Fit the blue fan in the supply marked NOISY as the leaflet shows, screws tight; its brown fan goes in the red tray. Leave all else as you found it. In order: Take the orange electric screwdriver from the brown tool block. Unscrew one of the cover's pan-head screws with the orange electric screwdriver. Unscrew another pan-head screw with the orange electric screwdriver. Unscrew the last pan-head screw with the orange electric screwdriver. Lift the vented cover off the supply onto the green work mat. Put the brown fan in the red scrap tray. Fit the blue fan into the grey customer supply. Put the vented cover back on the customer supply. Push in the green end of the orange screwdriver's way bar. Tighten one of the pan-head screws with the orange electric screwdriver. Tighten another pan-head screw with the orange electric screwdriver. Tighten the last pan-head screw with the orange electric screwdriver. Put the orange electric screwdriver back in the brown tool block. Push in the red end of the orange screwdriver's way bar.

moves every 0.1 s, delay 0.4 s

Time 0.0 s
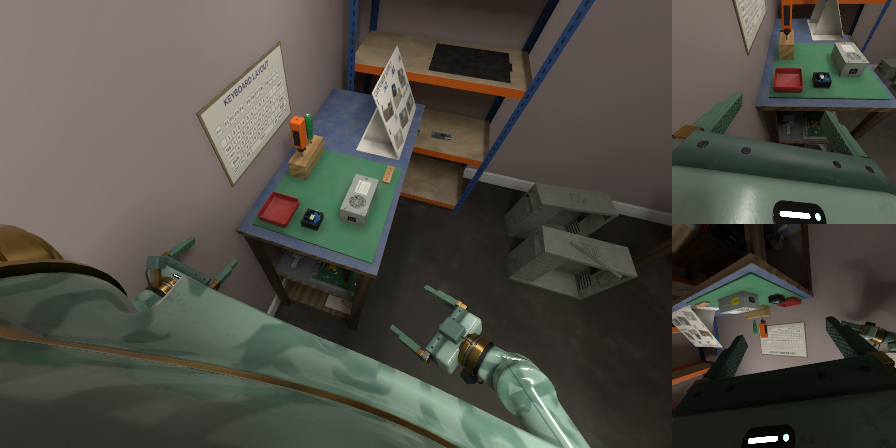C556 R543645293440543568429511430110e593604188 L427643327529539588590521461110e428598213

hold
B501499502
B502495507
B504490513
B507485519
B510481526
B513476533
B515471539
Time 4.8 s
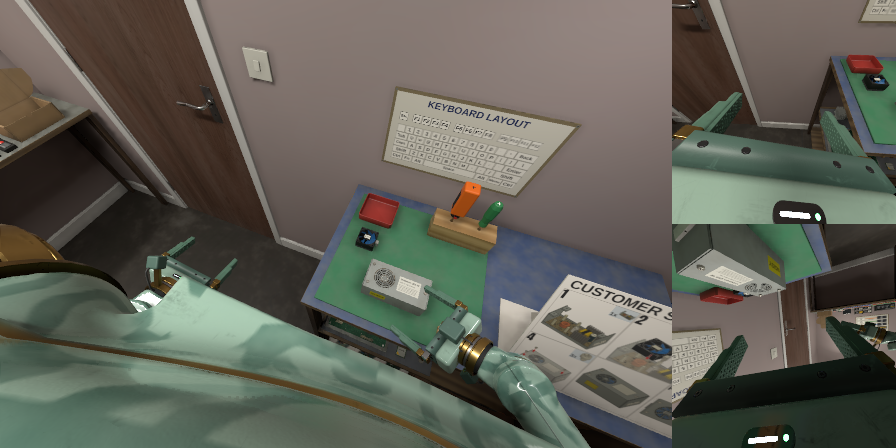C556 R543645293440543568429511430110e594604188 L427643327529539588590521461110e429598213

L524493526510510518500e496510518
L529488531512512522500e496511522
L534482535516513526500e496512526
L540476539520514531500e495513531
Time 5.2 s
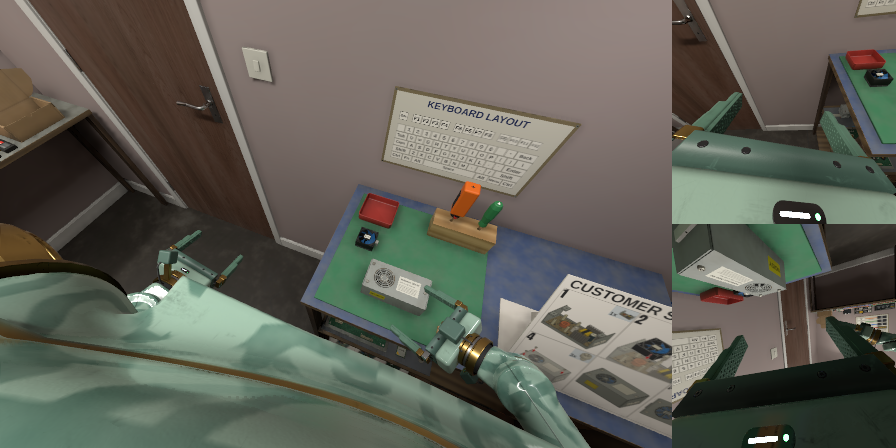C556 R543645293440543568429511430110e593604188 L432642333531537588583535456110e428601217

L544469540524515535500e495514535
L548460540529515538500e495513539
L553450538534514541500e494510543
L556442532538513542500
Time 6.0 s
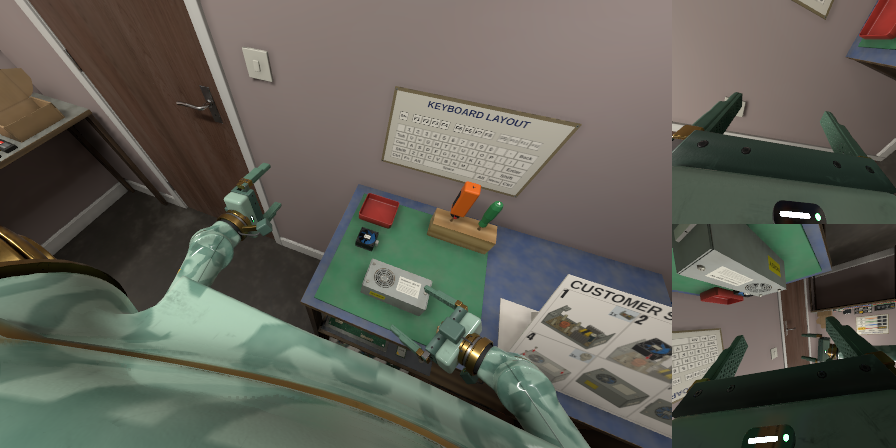C556 R543645293440543568429511430110e593604188 L470614365543508590490599497110e424611247

L563429475563504542500
L560438462566502539500
L556449451569501536500
L550465443569501531500e491479545
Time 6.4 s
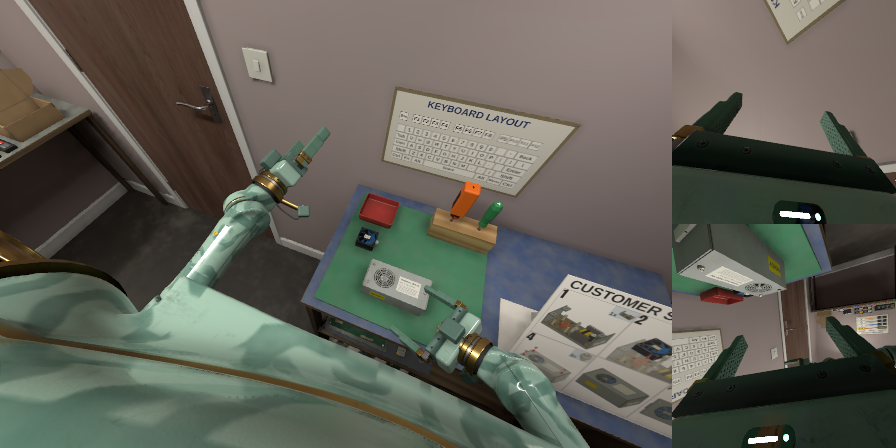C556 R543645293440543568429511430110e593604188 L497582368559474576438545564110e422611268

L543480438571502528500e492476542
L535496438570503524500e490473539
L526511442568504520500
L516523449565506517500
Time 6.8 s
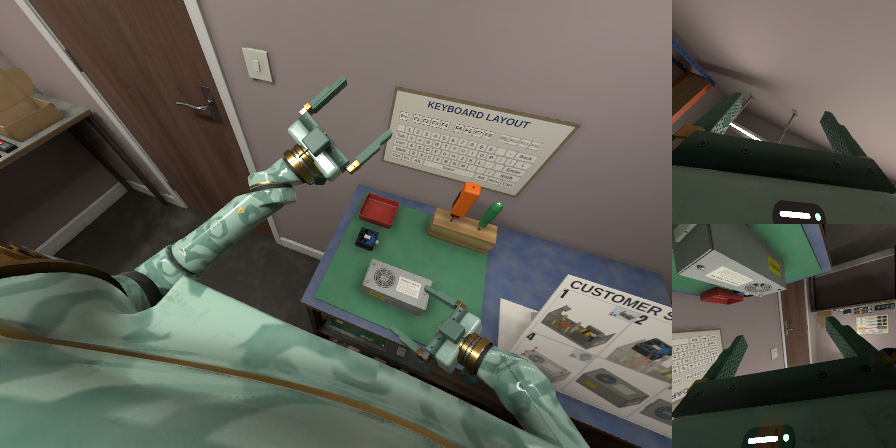C556 R543645293440543568429511430110e593604188 L519561351579455542439450562110e419605285

L508533457562507516500
L500539467557509514500
L494541476552510513500
L489541485546511511500
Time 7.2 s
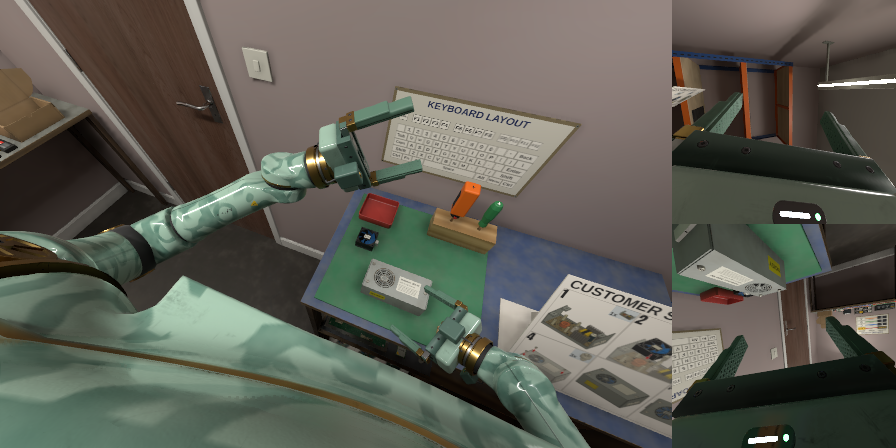C556 R543645293440543568429511430110e593604188 L534563323595471490469410470110e415592304

L486539491541511510500e491475514
L485534497535510509500e491477512
L484529500529509508500e493481508
L486523502522508507500e495486505
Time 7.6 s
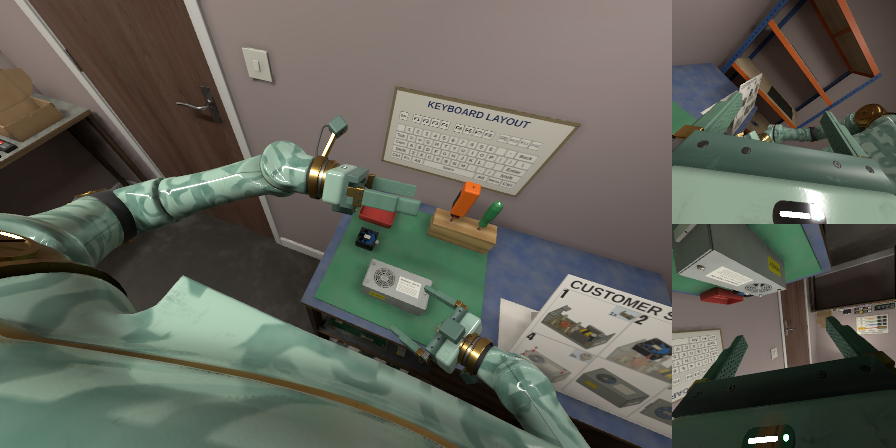C556 R543645293440543568429511430110e593604188 L533578313595503469475447419110e411583310

L489518503517506505500e496489504
L492512502511504504500
L496506501506502502500
L498501500502501501500
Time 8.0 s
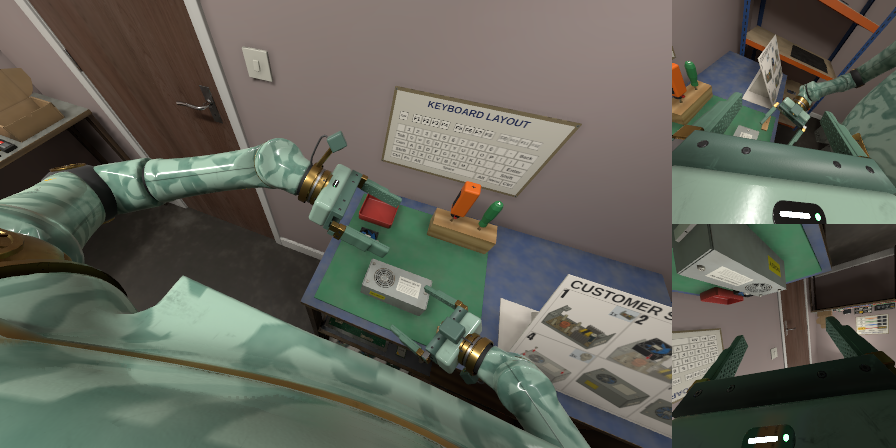C556 R543645293440543568429511430110e593604188 L526592311588531464467488407110e407574314

hold
hold
R512482504498497498500
R524464509496493497500
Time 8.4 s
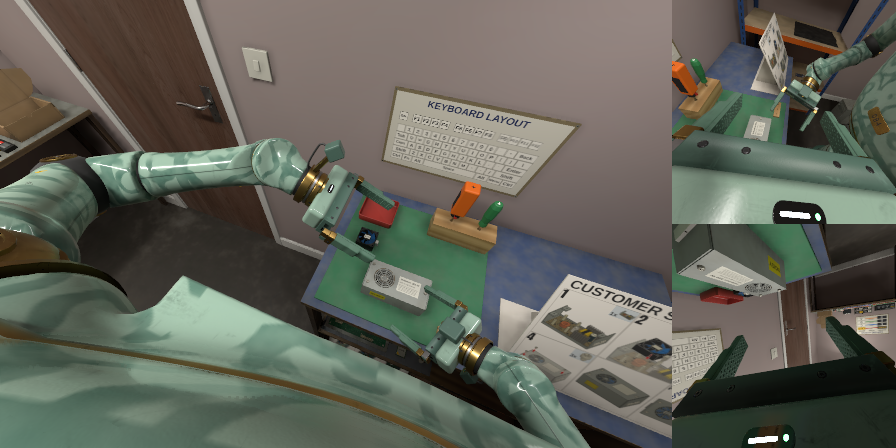C556 R543645293440543568429511430110e593604188 L523596312585541465462500408110e406571315

R529458512495492496500
R530457512496492496500
R529457511496492496500 L500500500
R528457510495492496500
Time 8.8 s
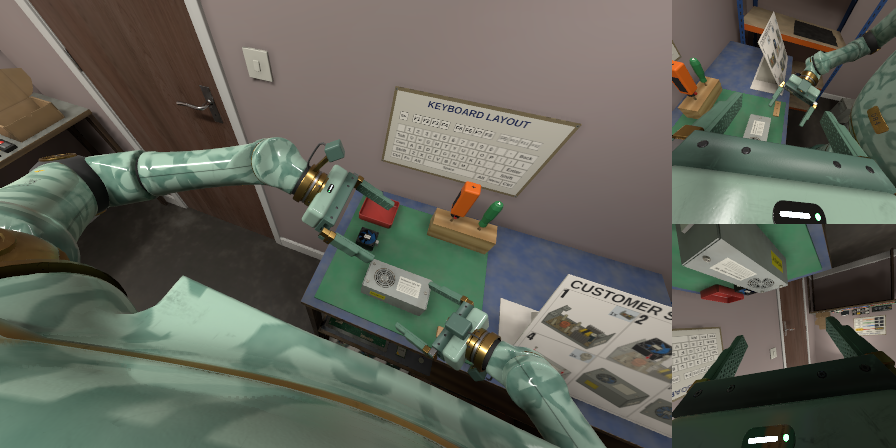C556 R546640295439545565431511428110e596602189 L523596312584541465462500408110e406571316

R528457511495492497500
R529457511496492497500e523475524
R529458511496492496500
R528457510496492496500
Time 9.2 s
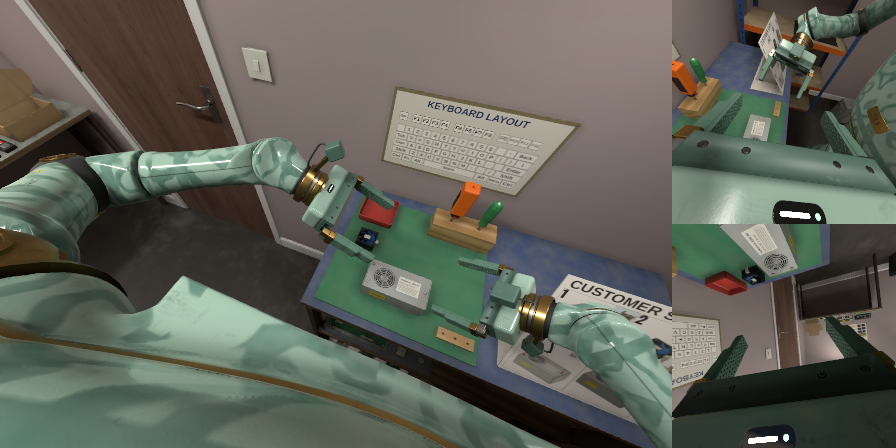C556 R560619300434555552443509419110e617589202 L523596312584541465462500408110e406571316

R528457510496492496500
R528458511495492496500
R526457513495492496500
R522459515496491496500
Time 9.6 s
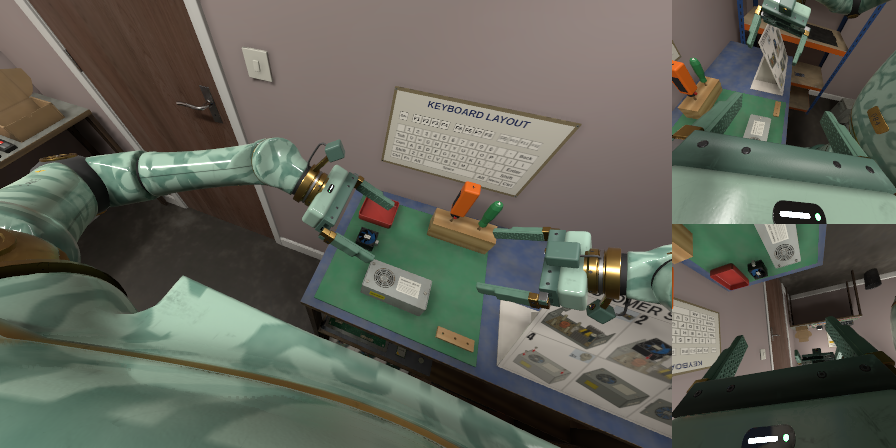C556 R572603304432561542452507413110e624581210 L523596312584541465462500408110e406571315

R514466516497489494500
R506475515499488492496
R501486511502488490500
R500493506505487488493
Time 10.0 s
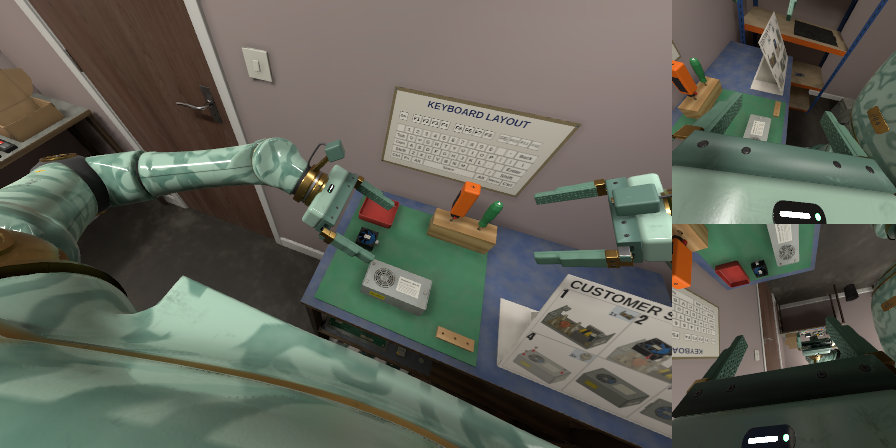C556 R583585309432567529463503407110e630568222 L523596312584541465462500408110e406571315

R500496504506487488500
R500497504505487488500e494495517
R499497505505486488500
R498497506506486488495
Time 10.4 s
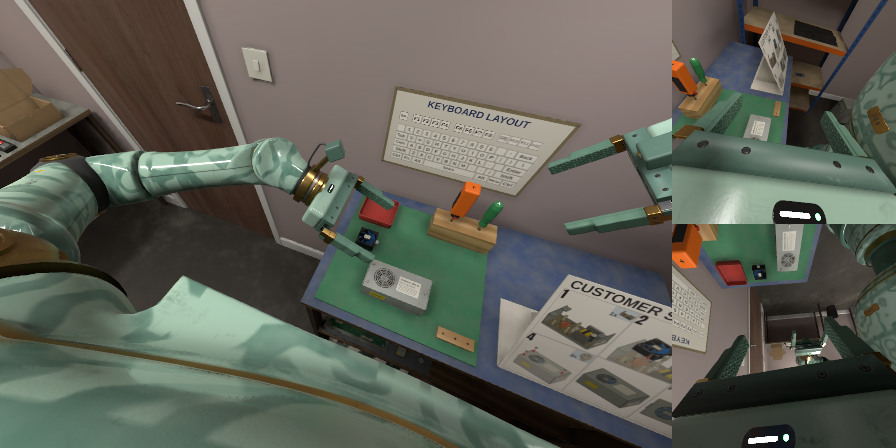C556 R586576315439577516485508402103e629559239 L523596312584541465462500408110e406571315

R498498506506487488500
R499497505505487488497
R499497505505487488500
R498497506506486488497
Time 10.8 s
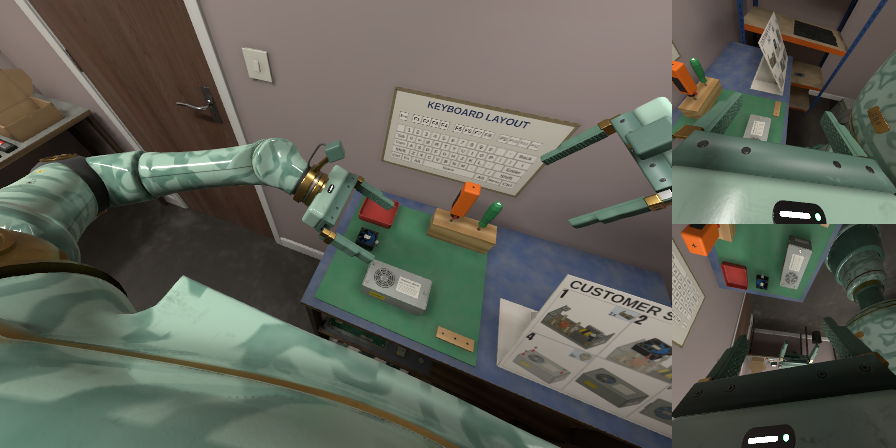C556 R586575317449585512505516401098e627557245 L523597312584541465462500408110e406571315

R497497507506486488500
R496498507505487489500
R497498507505487489500
R496498507505486488495e491500513
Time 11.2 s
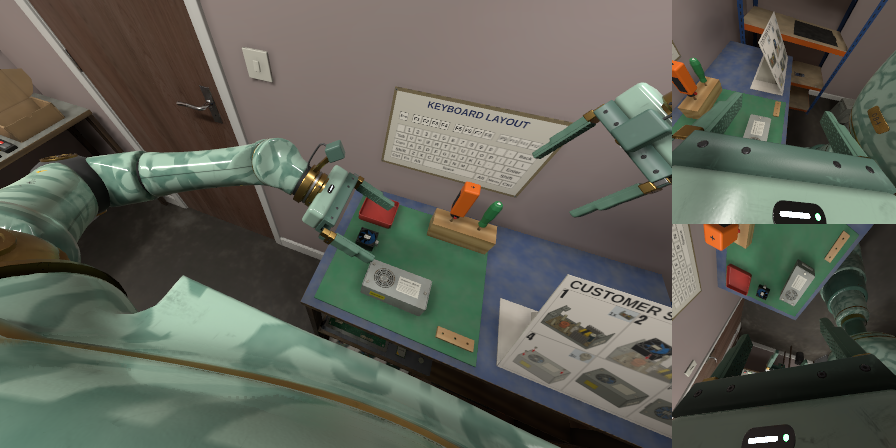C556 R586574320465593510531522408092e625553252 L523597312584541465462500408110e406571315

R496497507506487488500
R495497508506487488497
R496498508505486488500
R496498508505486488497
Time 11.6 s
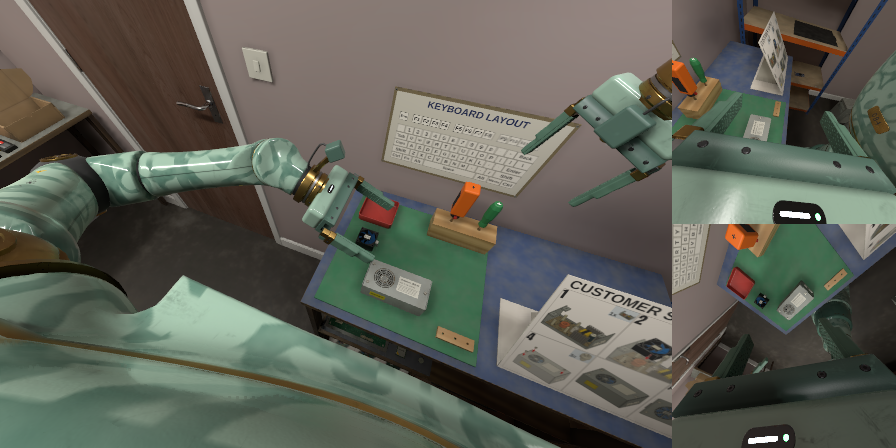C556 R584573324479597512553522418087e621552257 L523597312584541465462500408110e406571315

R495498509506487488500
R495497509506487488500e494497508
R495497508505486489500e495498506
R495497508505486489495e494501506
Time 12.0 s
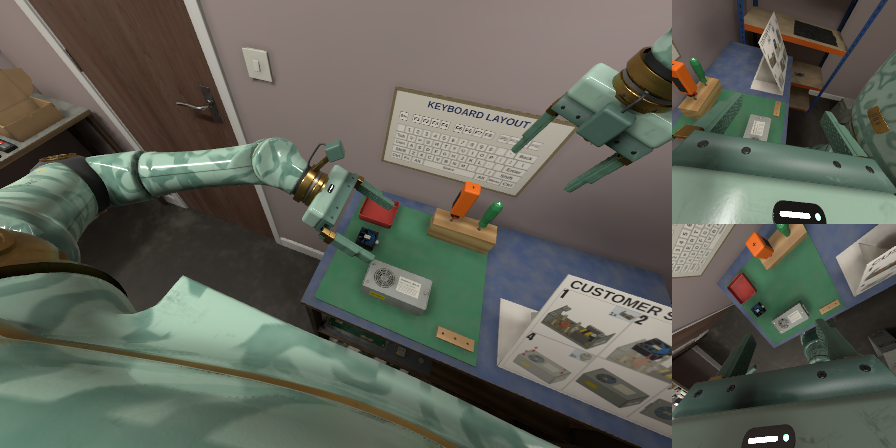C556 R582572327494598517573516433081e618551262 L523596312584541465462500408110e406571315

R494497509506487488500e495497506
R495498509505488489500e496497505
R497498505503492493500
hold
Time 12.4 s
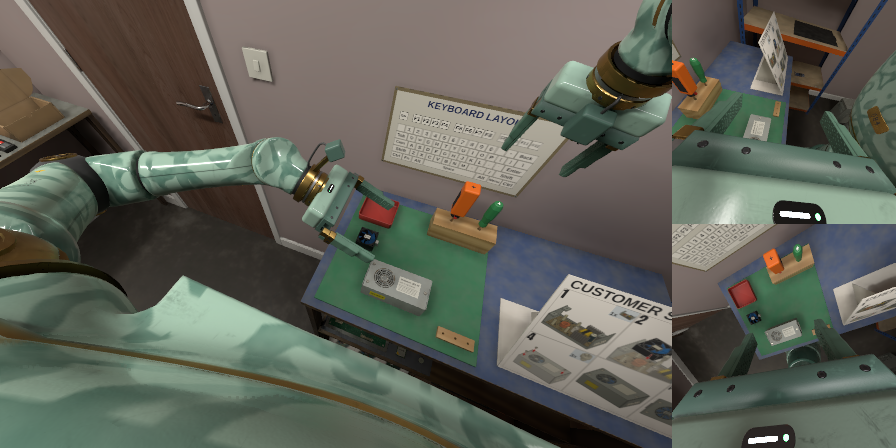C556 R580571331506597525587507451076e615551265 L523596312584541465462500408110e406571315

hold
hold
hold
hold
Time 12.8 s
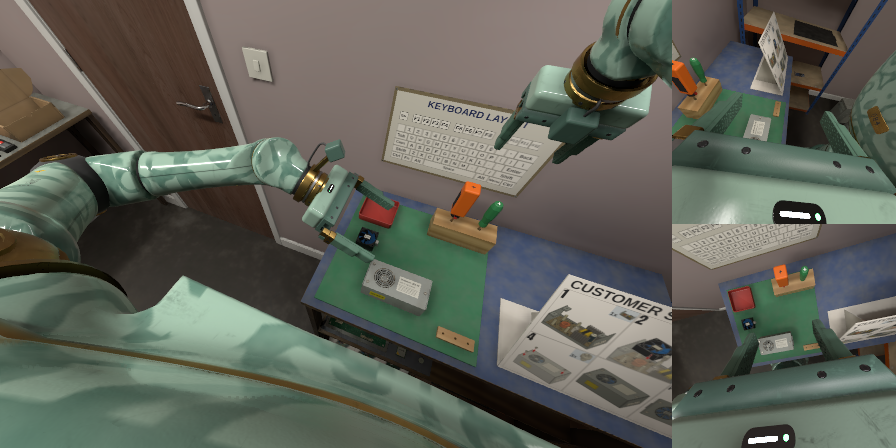C556 R579570334513594531593500462076e614550267 L523596312584541465462500408110e406571315

R500502500e503495499 L500502500
R500507500e507492496 L500507500e500510499
R500512500e508494496 L500512499e500517498
R500517500e508500496 L500517499e500521499
R500521500e507506497 L500522500e500524500
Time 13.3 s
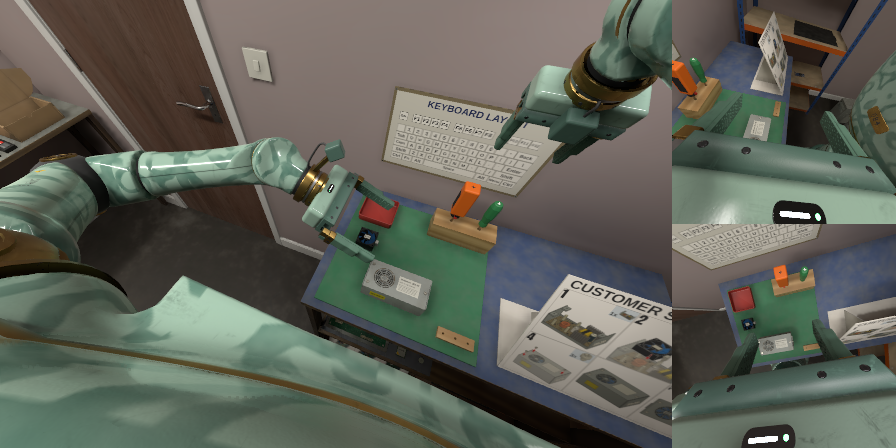C556 R579570334513594531592500462076e614549266 L523596312584541465462500408110e406571315

R500525500e506510497 L500525500e500526499
R500525500e505511498 L500525500e501525499
R500522499e504512499 L500523499e500523500
R500520499e504513500 L500521499e500522501
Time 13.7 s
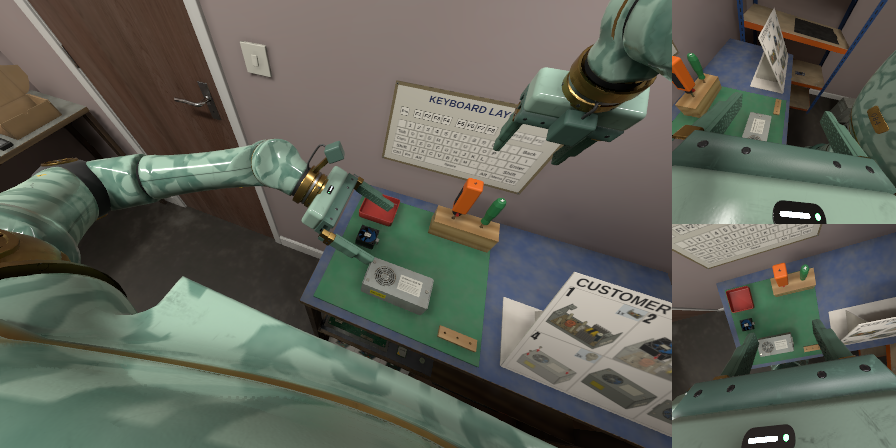C556 R578571334513594531592500462076e616543265 L523597312584541465462500408110e406572314

R500520500e503514500 L500520500e500522501
R500521500e503514500 L500521500e500522501
R500519500e503514501 L500519500e500521501
R499518499e503514501 L500518500e500520502
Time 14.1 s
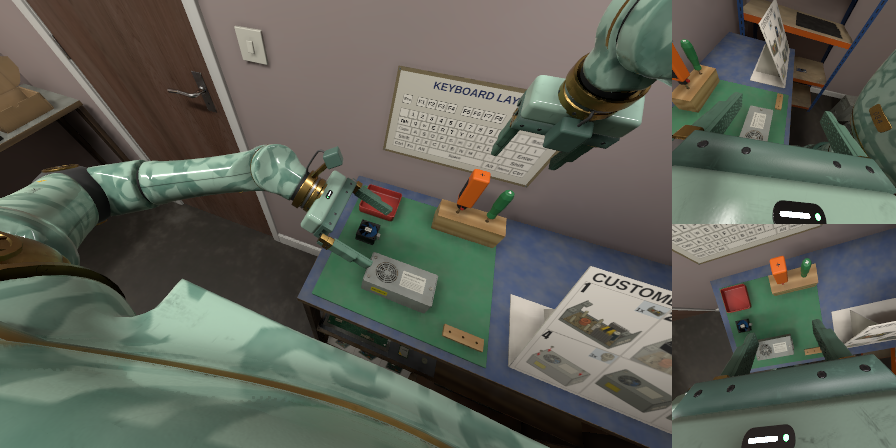C556 R578572332513594531592500462076e618538263 L523598311584541465462500408110e406574313

R499519499e503514501 L500520500e500521502
R500521500e503515501 L500521499e500523501
R500520500e503515501 L500520499e500522501
R500520500e503514501 L500520500e500521502
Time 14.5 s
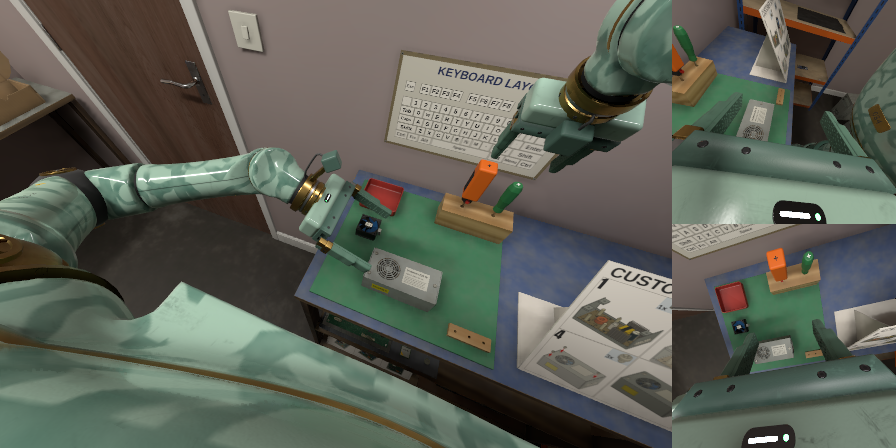C556 R577572331513594531592500462076e619536261 L522598309584541465462500408110e405576312

R500519499e504514501 L500520500e500521502
R500519499e503514501 L500519500e499521502
R500518500e503514502 L500518500e499521502
R500520500e503515502 L500520499e499522502
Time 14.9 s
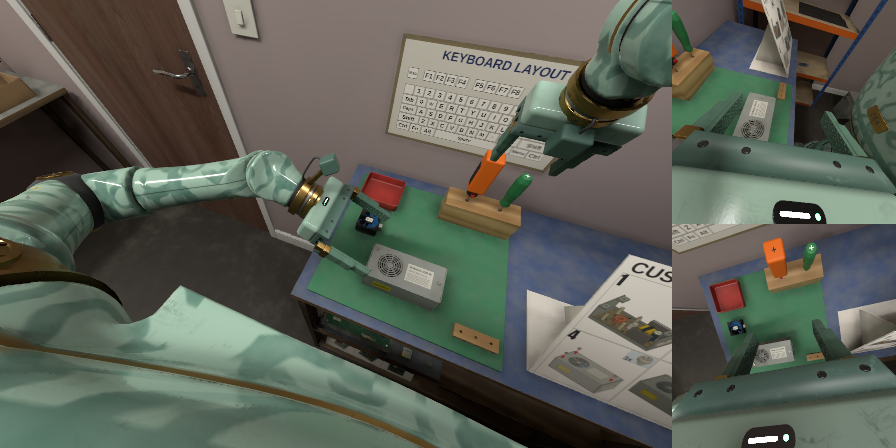C556 R576572329513594531592500462076e619533260 L521598307584541465462500408110e404576310

R499521500e504515502 L499521499e499523502
R499521500e504514502 L500521500e499523502
R500519499e504512501 L500519499e500523502
R500514499e504509501 L500515499e500521503
